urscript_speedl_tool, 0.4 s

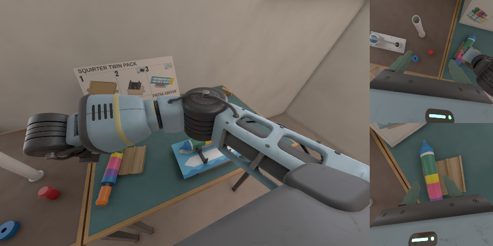R -267 382 238, -3 92 40, 100 -1 10, 60. L -421 192 97, -22 91 35, 92 7 39, 93. Base. Head -22 45. Camera 463, 0 71 70, 100 0 0

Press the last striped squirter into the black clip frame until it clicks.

speedl(in_tool([-0.002, -0.001, 0.006, -0.01, 0.00, 0.01]), a=5) # right
rq_move(115) # right
speedl(in_tool([0.000, 0.000, 0.000, 0.00, 0.00, 0.00]), a=5) # left
rq_move(40) # left
set_base([0.000, 0.000, 0.000])
set_head([0.00, 0.00])
